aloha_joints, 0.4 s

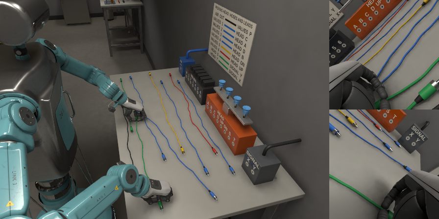R joints 31 79 -47 125 36 -52 58, 437 -349 -4, 0 0 -100, 100 0 0, 0, tips 17 38 106, 19 55 107, 7 45 64. L joints 47 32 -67 126 14 -97 71, 429 97 -3, 1 0 -100, -100 0 -1, 0, tips 17 -38 105, 20 -55 107, 6 -44 65. Torso joints 283. Base. Camera 347 -772 716, 20 78 -60, 97 -25 0
[0.827, 0.550, -1.166, 2.202, 0.238, -1.692, 1.246, 0.00, 0.017, -0.038, 0.105, 0.020, -0.055, 0.107, 0.006, -0.044, 0.065, 0.545, 1.376, -0.828, 2.177, 0.622, -0.914, 1.014, 0.00, 0.017, 0.038, 0.106, 0.019, 0.055, 0.107, 0.007, 0.045, 0.064, 0.283, 0.000, 0.000, 0.000]

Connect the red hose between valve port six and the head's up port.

[0.828, 0.551, -1.165, 2.203, 0.239, -1.691, 1.246, 0.13, 0.018, -0.028, 0.107, 0.017, -0.066, 0.108, 0.006, -0.045, 0.073, 0.545, 1.375, -0.828, 2.177, 0.622, -0.915, 1.013, 0.13, 0.017, 0.027, 0.107, 0.017, 0.066, 0.108, 0.007, 0.044, 0.074, 0.283, 0.000, 0.000, 0.000]
